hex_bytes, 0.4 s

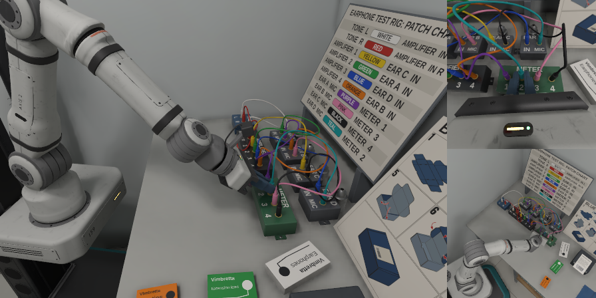R 97 417 506, 75 64 15, 21 -2 -98, 10. Camera 1281, -1 53 85, 100 1 0

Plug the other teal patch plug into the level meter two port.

77F7FD879800800800FFC
